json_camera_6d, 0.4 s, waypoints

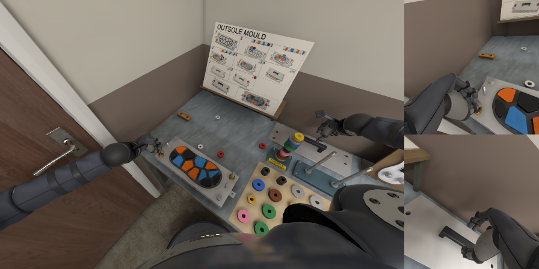R 554 7 662, 2 59 81, 59 -66 47, 43, tips 15 18 124, 24 75 125, 6 75 125, -10 41 66, -21 39 60. L -200 66 639, 36 47 80, 24 79 -57, 3, tips 15 -37 124, 24 -59 126, 6 -52 124, -10 -43 56, -22 -42 51. Base. Head -14 52. Camera 631, 0 -61 -79
{"right": {"position": [0.554, 0.007, 0.662], "rotation": [-0.810, -0.467, 0.354, 0.586, -0.662, 0.468], "gripper": 0.043, "thumb": [0.015, 0.018, 0.124], "index": [0.024, 0.075, 0.125], "middle": [0.006, 0.075, 0.125], "ring": [-0.010, 0.041, 0.066], "little": [-0.021, 0.039, 0.060]}, "left": {"position": [-0.200, 0.066, 0.639], "rotation": [0.904, -0.393, -0.171, 0.236, 0.788, -0.568], "gripper": 0.003, "thumb": [0.015, -0.037, 0.124], "index": [0.024, -0.059, 0.126], "middle": [0.006, -0.052, 0.124], "ring": [-0.010, -0.043, 0.056], "little": [-0.022, -0.042, 0.051]}, "base": [0.000, 0.000, 0.000], "head": [-0.248, 0.908]}

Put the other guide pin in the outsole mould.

{"right": {"position": [0.557, 0.021, 0.682], "rotation": [-0.803, -0.469, 0.367, 0.595, -0.657, 0.464], "gripper": 0.043, "thumb": [0.015, 0.018, 0.124], "index": [0.024, 0.075, 0.125], "middle": [0.006, 0.075, 0.125], "ring": [-0.010, 0.041, 0.066], "little": [-0.021, 0.039, 0.059]}, "left": {"position": [-0.200, 0.066, 0.638], "rotation": [0.904, -0.393, -0.171, 0.235, 0.789, -0.568], "gripper": 0.000, "thumb": [0.016, -0.045, 0.122], "index": [0.022, -0.051, 0.123], "middle": [0.007, -0.053, 0.124], "ring": [-0.010, -0.043, 0.056], "little": [-0.021, -0.041, 0.052]}, "base": [0.000, 0.000, 0.000], "head": [-0.247, 0.908]}
